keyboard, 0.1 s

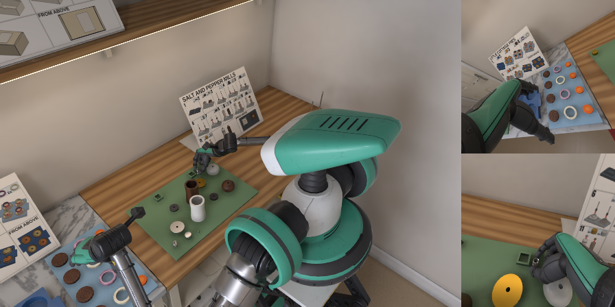R -141 1009 1064, -35 90 -26, -59 1 81, 11, tips 15 29 124, 15 66 125, 6 43 74, -10 40 66, -22 39 60. L -334 798 481, 0 100 0, 88 0 -47, 96, tips 15 12 123, 21 -106 124, 4 -106 125, -13 -107 122, -28 -104 102. Base. Camera 1037, 0 65 76, 100 0 0

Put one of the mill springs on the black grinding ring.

R> x5 thumb 0 2 0 index 0 -1 0
